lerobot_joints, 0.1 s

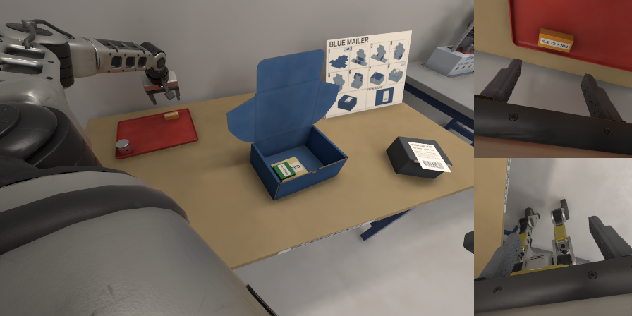R joints 102 44 -78 125 110 -102 84, 321 -139 312, -1 0 -100, -1 -100 0, 91. L joints 86 81 -110 61 80 -52 -128, 402 712 109, 20 39 -90, -89 46 0, 80. Torso joints 471. Base. Head 43 49. Camera 97 53 522, 48 45 -75, 68 -73 0
{"right_j1.pos": 102.1, "right_j2.pos": 44.3, "right_j3.pos": -77.8, "right_j4.pos": 124.8, "right_j5.pos": 109.5, "right_j6.pos": -101.7, "right_j7.pos": 84.0, "right_grip.pos": 82, "left_j1.pos": 86.4, "left_j2.pos": 80.6, "left_j3.pos": -109.7, "left_j4.pos": 60.6, "left_j5.pos": 80.1, "left_j6.pos": -51.7, "left_j7.pos": -128.5, "left_grip.pos": 72, "t1.pos": 471.3, "forward.pos": 0.0, "left.pos": 0.0, "turn_left.pos": 0.0, "pan.pos": 42.8, "tilt.pos": 48.8}

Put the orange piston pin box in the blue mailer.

{"right_j1.pos": 102.1, "right_j2.pos": 44.3, "right_j3.pos": -77.8, "right_j4.pos": 124.8, "right_j5.pos": 109.6, "right_j6.pos": -101.7, "right_j7.pos": 84.0, "right_grip.pos": 82, "left_j1.pos": 85.6, "left_j2.pos": 79.7, "left_j3.pos": -109.5, "left_j4.pos": 58.5, "left_j5.pos": 81.2, "left_j6.pos": -50.5, "left_j7.pos": -130.4, "left_grip.pos": 72, "t1.pos": 471.4, "forward.pos": 0.0, "left.pos": 0.0, "turn_left.pos": 0.0, "pan.pos": 42.7, "tilt.pos": 48.8}
